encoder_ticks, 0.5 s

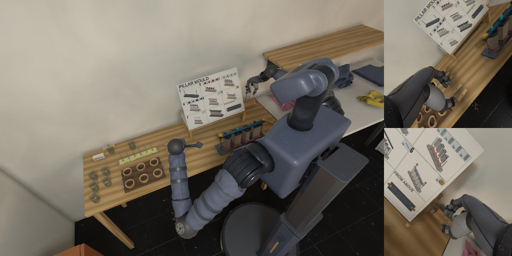R joints 37 57 -31 95 53 -67 20, 590 -385 213, 0 1 -100, 100 4 0, 24, tips 15 27 124, 24 66 125, 6 66 125, -10 40 66, -21 39 60. L joints 4 42 3 130 54 -86 -1, 430 268 217, 0 0 -100, -87 50 0, 31, tips 16 -24 124, 24 -70 125, 7 -70 125, -10 -40 66, -22 -39 59. Torso joints 791. Base. Camera -176 536 1097, 60 -34 -72, -56 -83 -8
2466,2702,1698,3131,2652,1285,2278,24,15,27,124,24,66,125,6,66,125,-10,40,66,-21,39,60,2095,2530,2079,3527,2660,1064,2039,31,16,-24,124,24,-70,125,7,-70,125,-10,-40,66,-22,-39,59,791,0,0,2048

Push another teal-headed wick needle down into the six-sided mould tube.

2564,2592,1678,2836,2576,1347,2228,23,15,28,124,23,66,125,6,66,125,-10,40,66,-21,39,60,2093,2530,2081,3529,2661,1064,2039,31,16,-24,124,24,-69,125,7,-70,125,-10,-40,65,-21,-39,59,791,0,0,2048
